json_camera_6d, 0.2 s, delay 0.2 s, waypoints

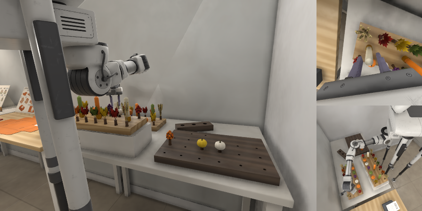R -311 -8 1160, 5 97 22, 99 -8 11, 40. Base. Camera 382, -5 -97 -23
{"arm": {"position": [-0.311, -0.008, 1.160], "rotation": [-0.120, -0.214, 0.970, 0.991, -0.076, 0.106], "gripper": 0.040}, "base": [0.000, 0.000, 0.000]}

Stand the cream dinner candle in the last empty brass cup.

{"arm": {"position": [-0.312, -0.077, 1.126], "rotation": [-0.120, -0.213, 0.970, 0.992, -0.075, 0.106], "gripper": 0.040}, "base": [-0.001, 0.000, 0.000]}
